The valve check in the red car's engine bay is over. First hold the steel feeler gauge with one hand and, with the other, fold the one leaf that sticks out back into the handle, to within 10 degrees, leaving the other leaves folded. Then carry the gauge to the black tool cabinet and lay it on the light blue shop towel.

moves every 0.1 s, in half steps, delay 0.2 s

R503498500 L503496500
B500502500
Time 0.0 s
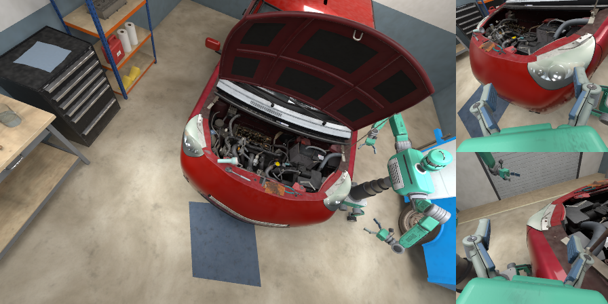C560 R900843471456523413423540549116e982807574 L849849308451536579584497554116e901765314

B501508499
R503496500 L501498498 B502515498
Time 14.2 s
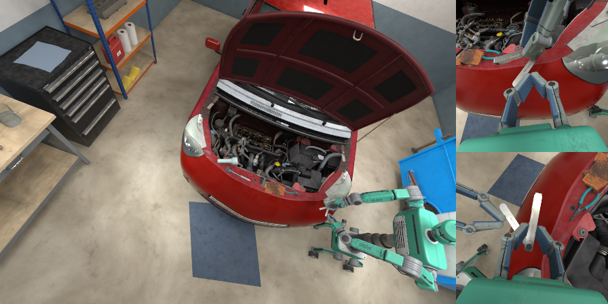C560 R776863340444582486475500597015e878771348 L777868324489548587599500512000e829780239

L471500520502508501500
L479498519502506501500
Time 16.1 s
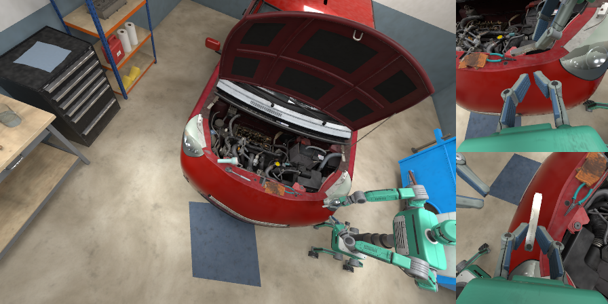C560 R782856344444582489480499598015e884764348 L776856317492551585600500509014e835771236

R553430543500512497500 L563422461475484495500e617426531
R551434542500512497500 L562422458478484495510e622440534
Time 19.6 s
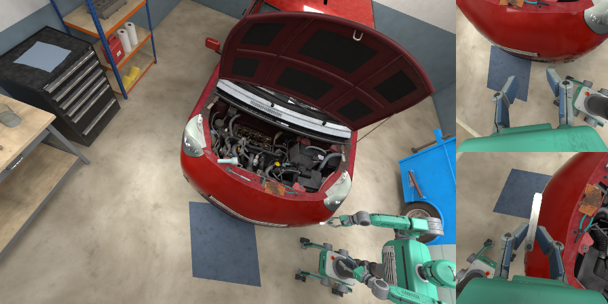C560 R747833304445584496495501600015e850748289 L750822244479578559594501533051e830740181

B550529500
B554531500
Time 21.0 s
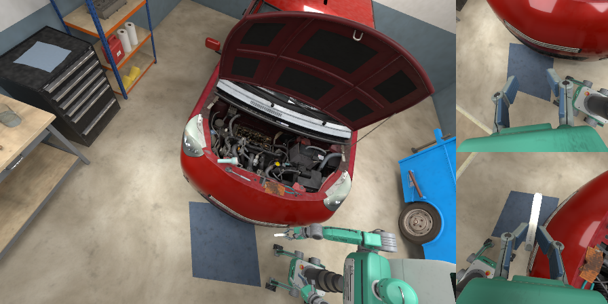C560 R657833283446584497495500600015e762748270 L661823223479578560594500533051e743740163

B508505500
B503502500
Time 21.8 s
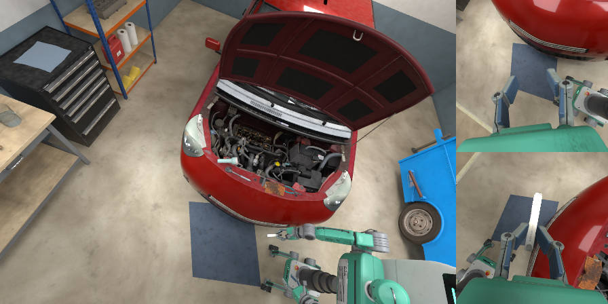C560 R646833283446584497494500600015e749748269 L649822223479578559594500533051e730740162

B533501499
B538502499
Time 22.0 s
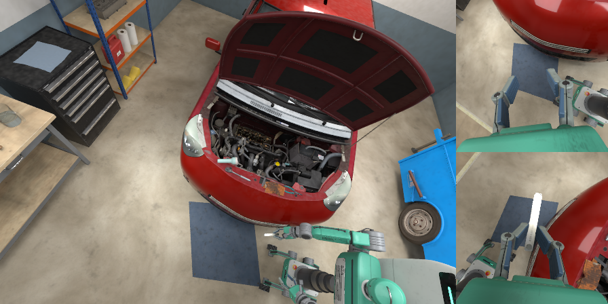C560 R641833284446584497494500600015e744748270 L644823224479578559594500534051e726740163

B541503500
B544503500
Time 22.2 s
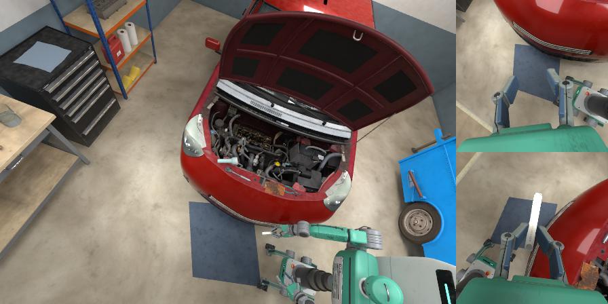C560 R636832287445583497494500600015e737748272 L640821227478578559594501533051e718740165

B548502501
B551502501
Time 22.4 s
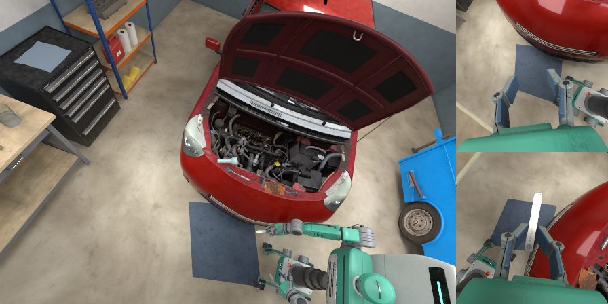C560 R628832288445584497494500600015e728748274 L632822228479578559594500533051e709740167

B554502500
B558503500
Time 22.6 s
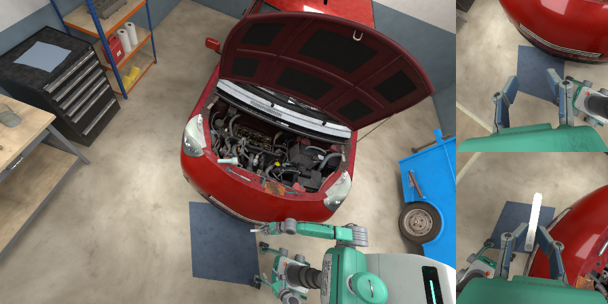C560 R615832290445584497494500600015e718748276 L619822230479577560594500533051e699740169

B561504502
B564504501
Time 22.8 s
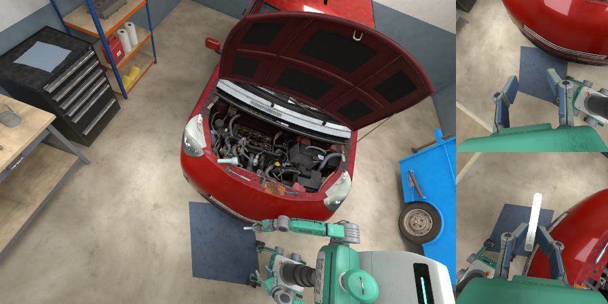C560 R604832295446584497495500600015e707748280 L608822234479578560594500533051e687740173

B566504500
B568504500
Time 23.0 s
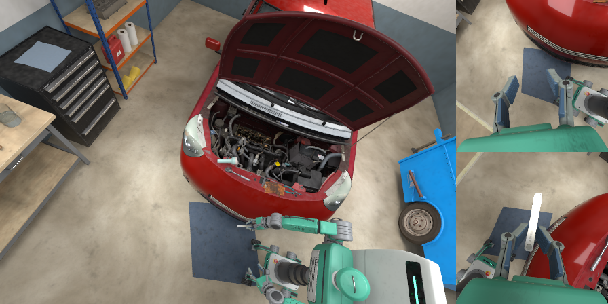C560 R592831297445583497494500600015e694748285 L596821237478577560594501533051e675740177

B569504500
B571504500
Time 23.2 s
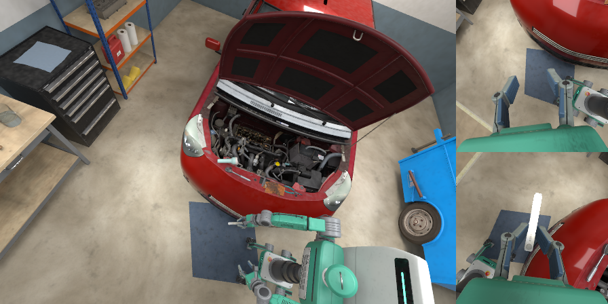C560 R577832301446584497494500600015e679749289 L580822241479578559594500533051e660741181

B572504500
B573504500
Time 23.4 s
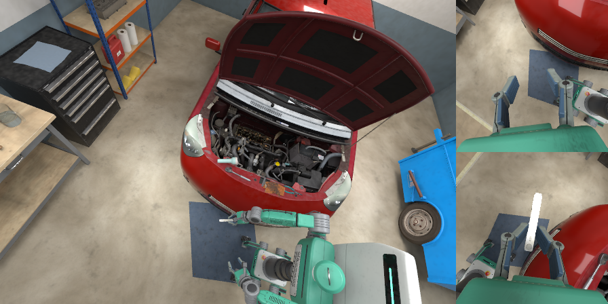C560 R562832305446584497494500600015e664749293 L566822245479578559594500533051e646741185

B574504500
B574504500
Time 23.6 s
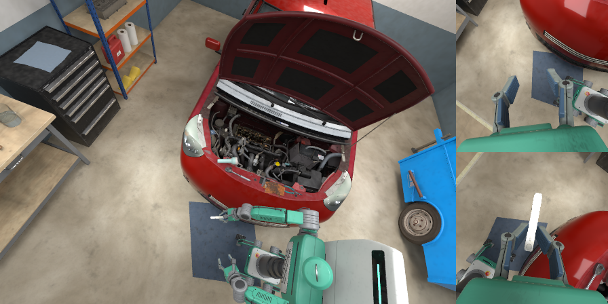C560 R547832310445584497494500600015e649749297 L551822249479578559594500534051e630741190

B574503501
B574503501
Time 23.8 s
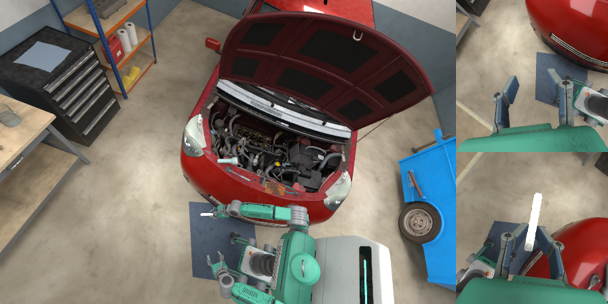C560 R531832314446584497494500600015e633749301 L535822254479578559594500533051e614741194

B573502501
B572502501
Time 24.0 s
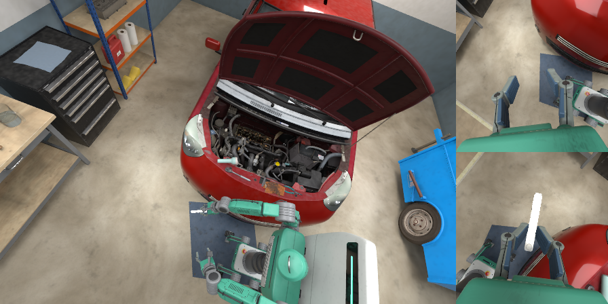C560 R519832317446584497494500600015e618748305 L523822257479578559594500533051e599741198

B572504500
B570506499
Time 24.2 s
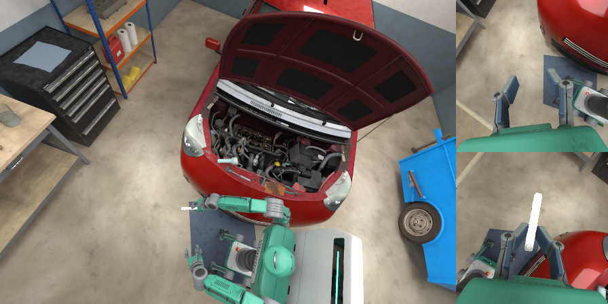C560 R499832322446584497494500600015e603748310 L503822262479578559594500534051e584740202

B568505499
B566505500
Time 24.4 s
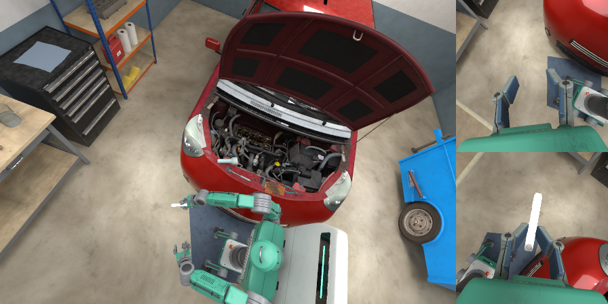C560 R483833327446584497494500600015e587748314 L487822267479578559594500534051e569740207

B563504500
B560503500
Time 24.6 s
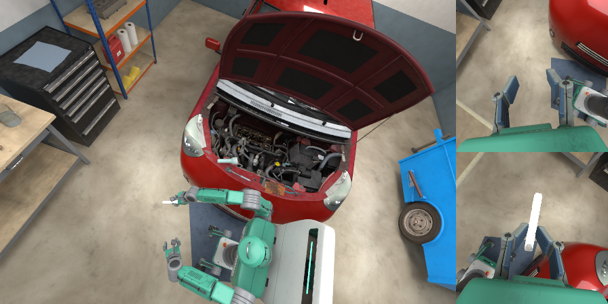C560 R473832330446584497494500600015e573748318 L476822270479578559594500534051e554740210

B558503500
B555503501
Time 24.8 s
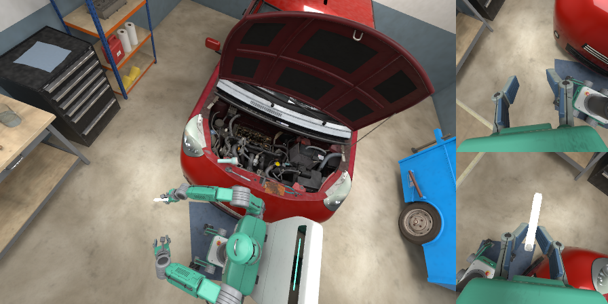C560 R455832334446584497494500600015e559748321 L459822274479578559594500534051e541740214

B552503501
B548502500
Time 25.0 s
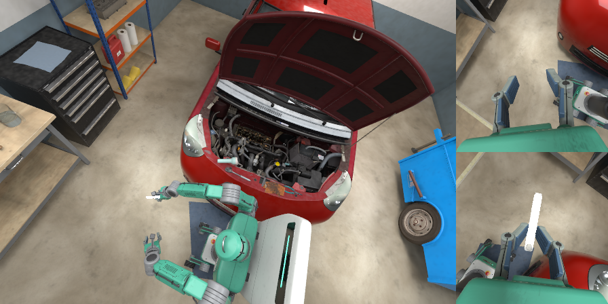C560 R442833338446584497494500600015e547748325 L446823277479578560594500534051e529740217

B544502500
B540502500
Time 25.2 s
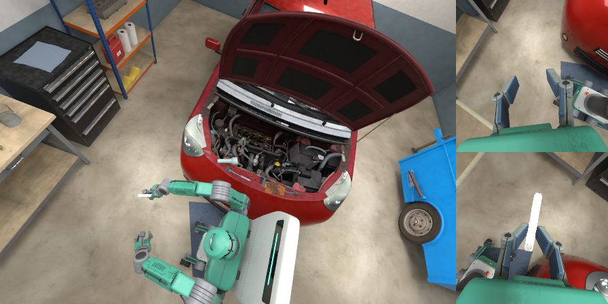C560 R431833340446584497494500600015e537747328 L435822280479578560594500534051e518740220

B537503500
B533502500
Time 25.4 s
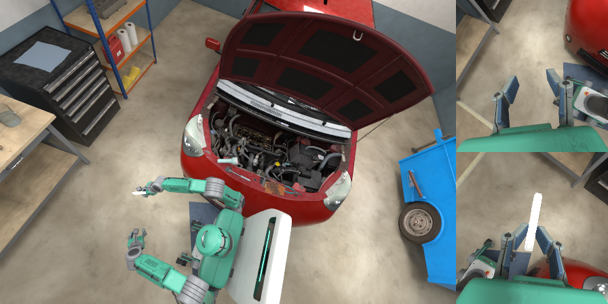C560 R422832343446584497494500600015e527747332 L426822283479578559594500534051e509740223

B528502500
B524501500
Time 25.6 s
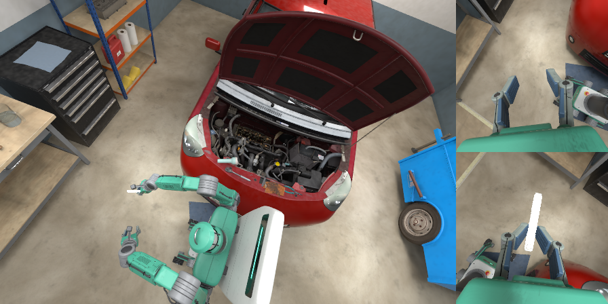C560 R416832345446584497494500600015e519747334 L420822285479578559594500534051e501740226

B519501500
B514501500
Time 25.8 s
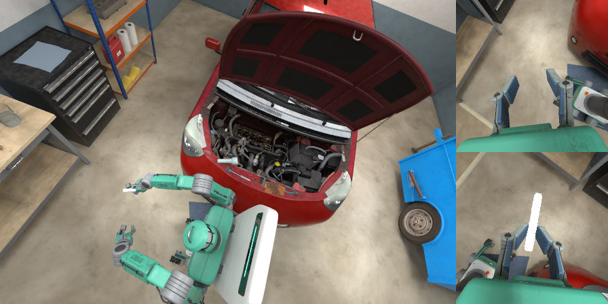C560 R407832347446584497494500600015e513747335 L411822287479578559594500534051e495740227

B509500499
B505499499
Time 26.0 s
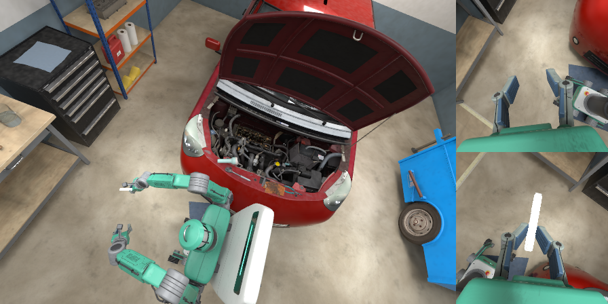C560 R403832348446584497494500600015e509747336 L407822288479578559594500534051e491740228

B503500500
B506499500
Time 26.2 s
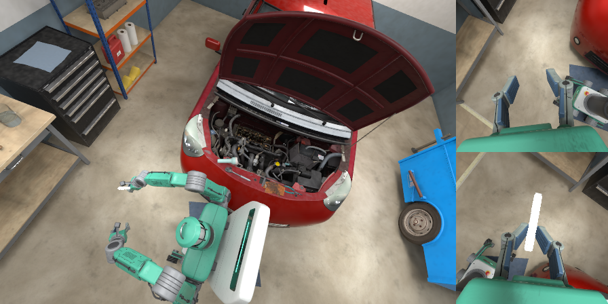C560 R400833350446584496494500600015e507747336 L404823290479578559594500534051e489740228

B514497500
B523496500
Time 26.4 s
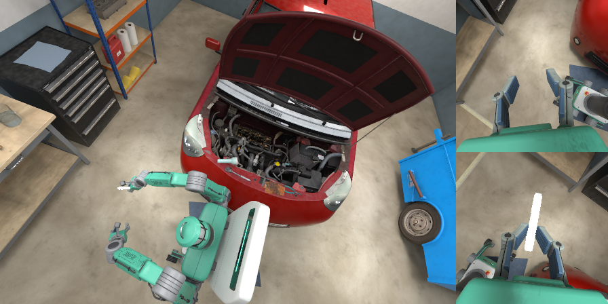C560 R401832350446584497494500600015e507747336 L405822289479578559594500534051e488739228

B530495500
B537493500
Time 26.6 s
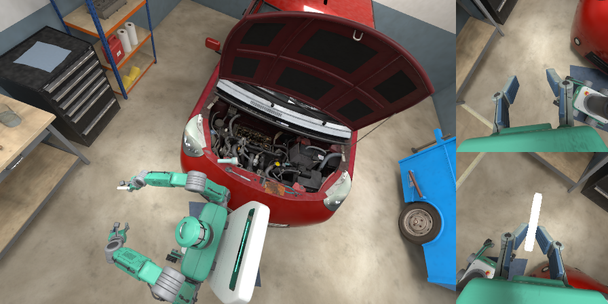C560 R400832350445584497494500600015e504747337 L404822290478577560594500534051e486739229

B543491500
B549490500
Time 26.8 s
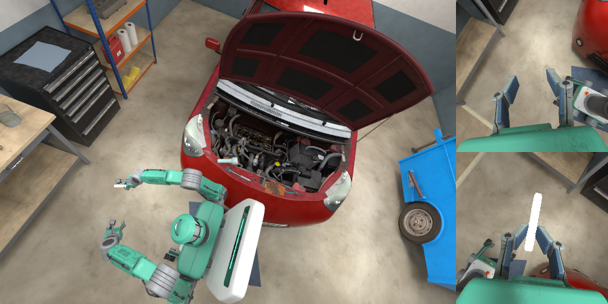C560 R392832354446584497494500600015e498747340 L396822293479578559594500534051e480740233

B554489500
B558488500
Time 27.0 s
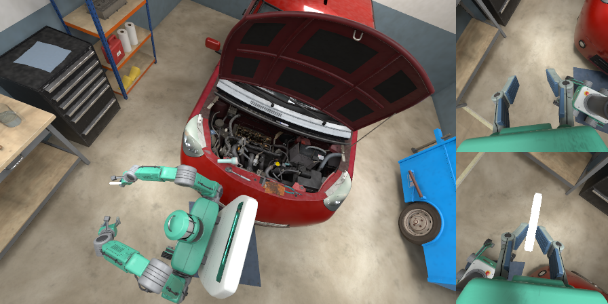C560 R384832358446584497494500600015e490747345 L388822298479577560594500534051e472740237

B562488500
B566488500
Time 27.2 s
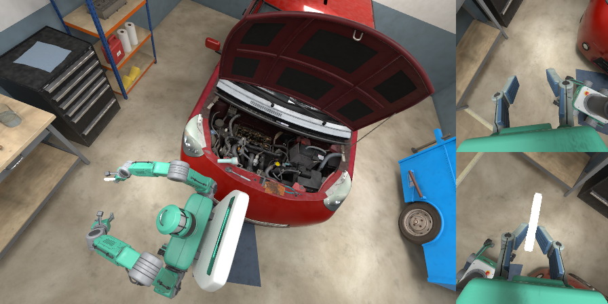C560 R377832363446584497494500600015e480747351 L381822303479578559594500534051e461740243

B568487499
B569486499
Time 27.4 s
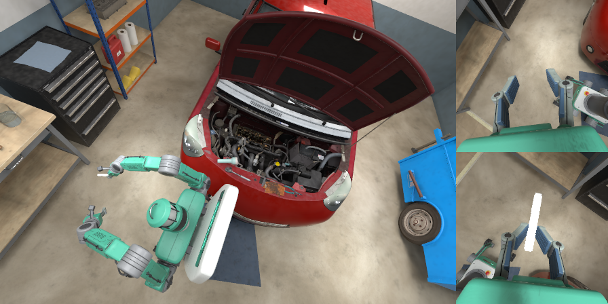C560 R362832372446584497494500600015e468747358 L366822311479578559594500534051e449740250

B569486500
B568487499
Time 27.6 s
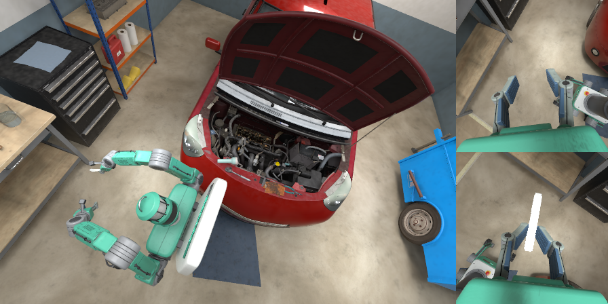C560 R349832379446584497494500600015e455747366 L352822319479578559594500534051e436739258

B568487499
B566486500
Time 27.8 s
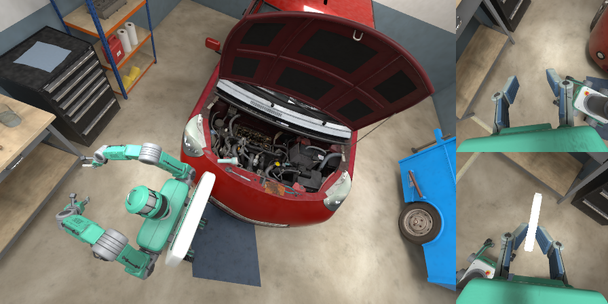C560 R339832384446584497494500600015e441747374 L342822324479578560594500534051e422740266

B563487500
B559488500
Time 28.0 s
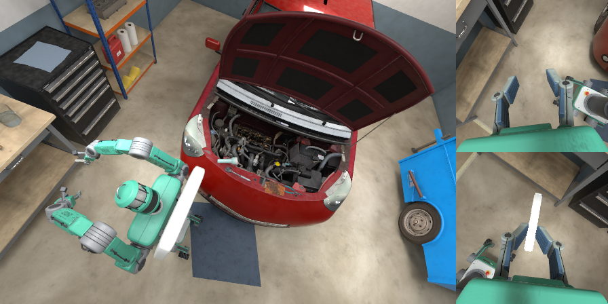C560 R322832394446584497494500600015e427747382 L326822334479577560594500533051e409740274

B554489500
B549490500
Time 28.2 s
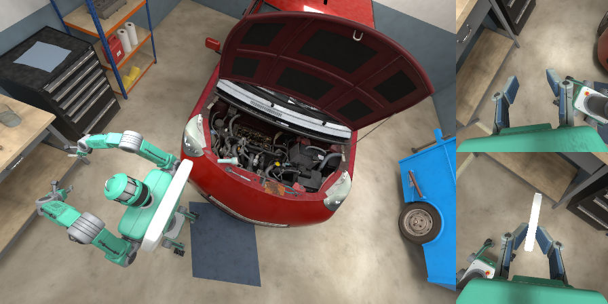C560 R309833402446584497494500600015e415747389 L313823342479578559594500533051e396740282

B543492500
B536493500
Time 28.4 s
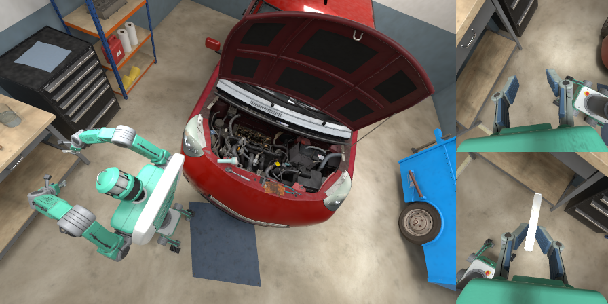C560 R299833408446584497494500600015e404747396 L302823348479578559594500533051e386740288

B530494500
B523496500
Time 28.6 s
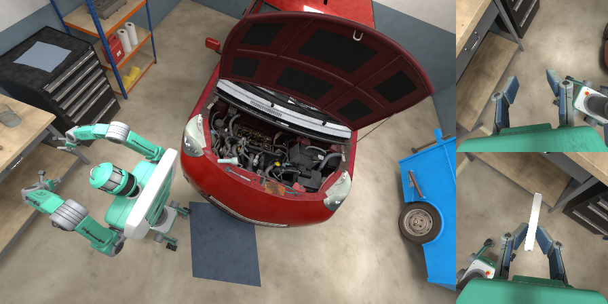C560 R292833412446584497494500600015e395747400 L296823352479578559594500533051e376740292

B515497500
B508499500
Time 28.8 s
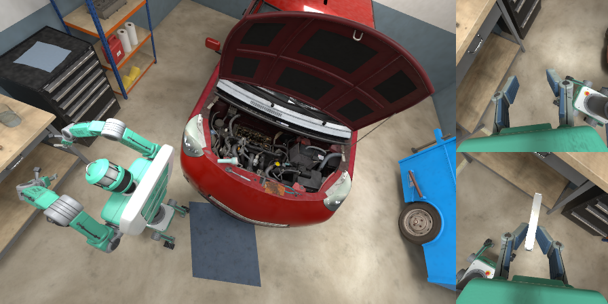C560 R284833417446584497494500600015e388748403 L288823357479578559594500533051e370740296

B505498500
B510493500
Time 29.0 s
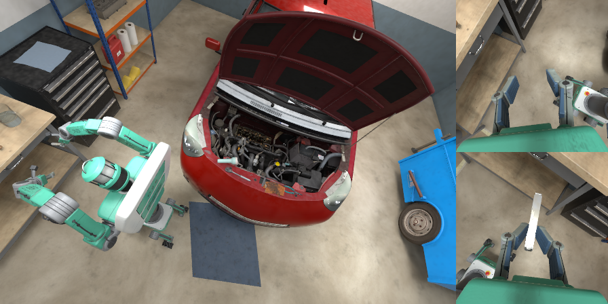C560 R280833419446584497494500600015e385748405 L284823359479578559594500533051e366740298

B520486500
B531480500
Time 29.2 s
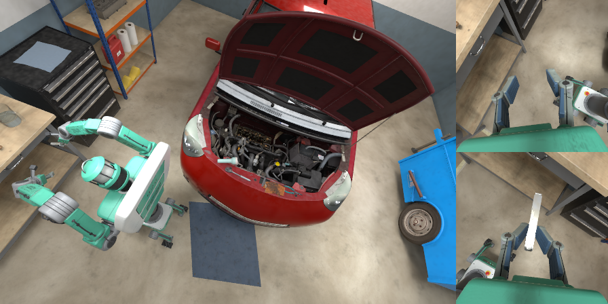C560 R280833419446584497494500600015e384748406 L284822359479578559594500533051e365740298

B540475500
B547471500
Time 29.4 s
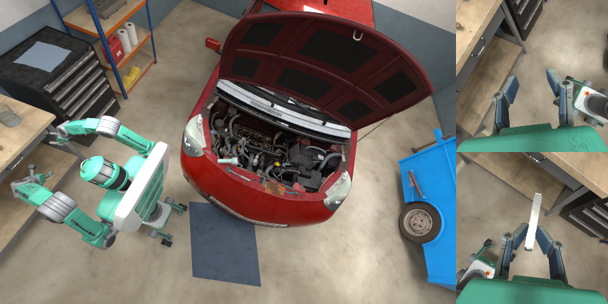C560 R277832421445584498494499600015e381748409 L281822361479577560594500533051e362740302

B551469499
B553468499
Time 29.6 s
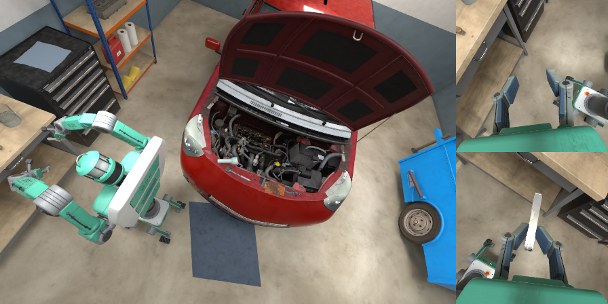C560 R270833430446584497494500600015e374748418 L274823370479577560594500533051e356740310

B554468500
B552469500
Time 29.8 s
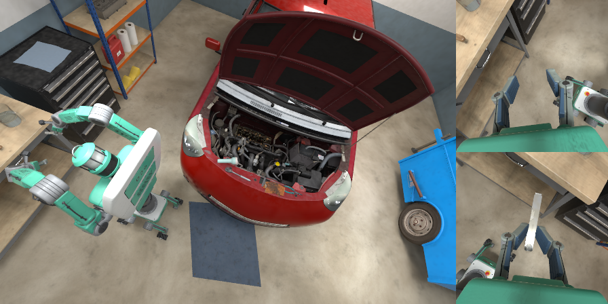C560 R264833438446584497494500600015e366748429 L268823378479578560594500533051e347740321

B547471500
B540475500
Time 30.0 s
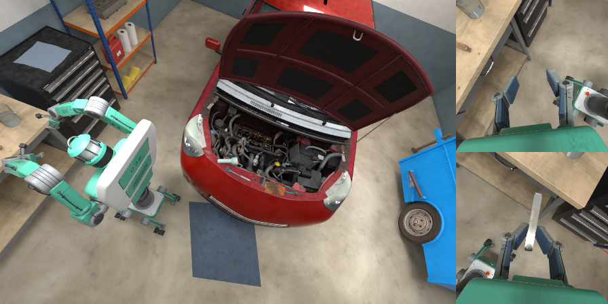C560 R253833452446584497494500600015e357748439 L257823392479578559594500533051e338740331

B532480500
B523486500
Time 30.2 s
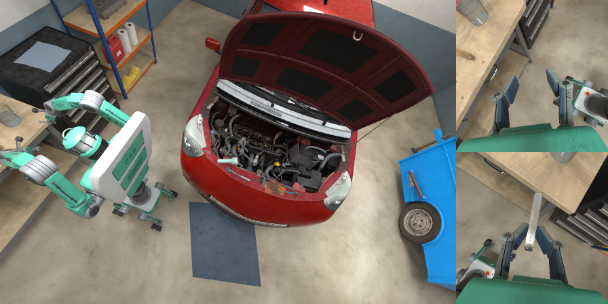C560 R245833462446584497494500600015e349748448 L249823401479578559594500533051e330740340

B512493500
B504497500
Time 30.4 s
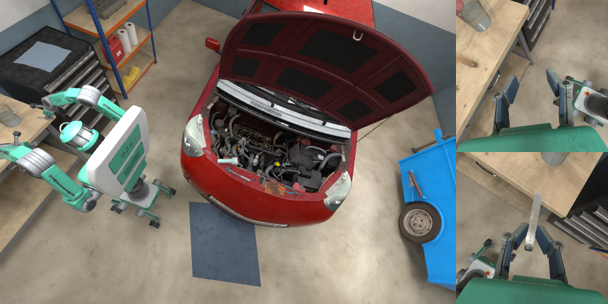C560 R240833469446584497494501600015e344748455 L243823409479578559594500533051e325740347

B503496500
B507491500
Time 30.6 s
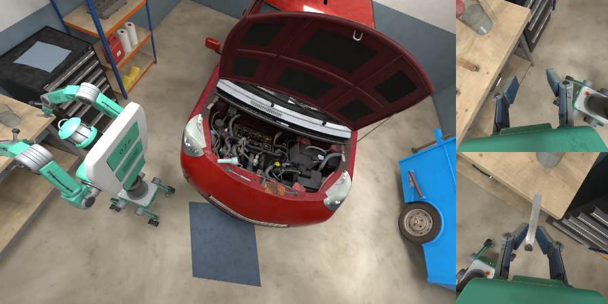C560 R237833472446584496494501600015e342748457 L241823412479578559594500533051e323740350

B512486500
B516480500
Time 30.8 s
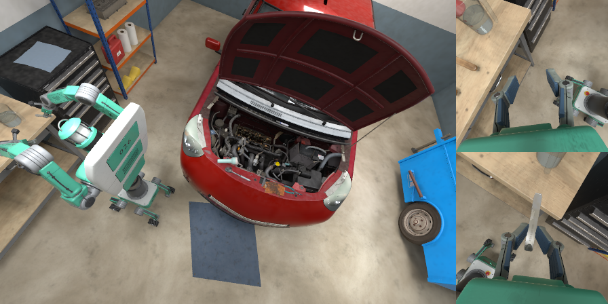C560 R237832471445584497494500600015e341748457 L241822411479577560594500533051e322740350

B520476500
B524472500
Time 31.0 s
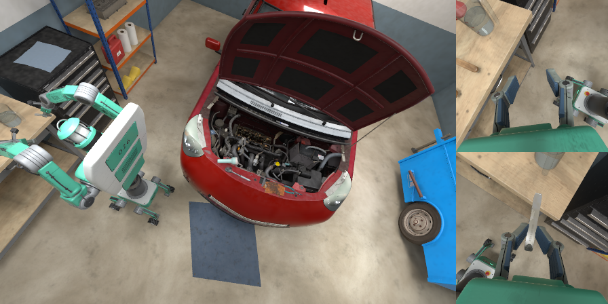C560 R236832472446584498495499600015e340748461 L240822412479577560594500533051e320740354

B528468500
B531465501
